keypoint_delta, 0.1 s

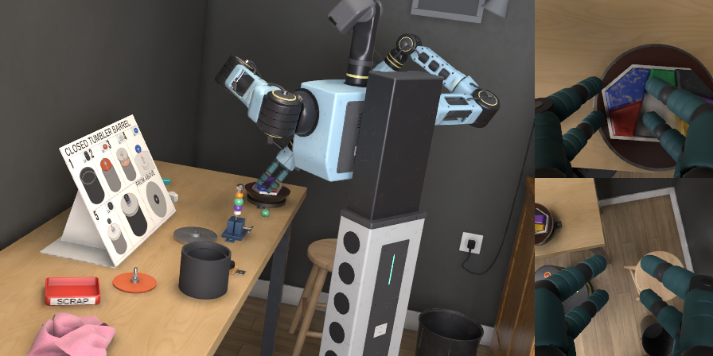R 366 387 2312, -49 85 21, 39 0 92, 29, tips 19 -23 131, 19 22 131, -19 23 131, -19 -23 131. L 76 647 2071, -52 85 8, 16 0 99, 37, tips 19 27 131, 19 -27 131, -19 -27 131, -19 27 131. Base. Camera 719, 3 29 96, 99 -12 0

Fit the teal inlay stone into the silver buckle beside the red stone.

R500500500499500496502500504i500501500m500500500r500500500 L500490500501499504500499495t500500500i500500500m500499500r500500500 B500500500
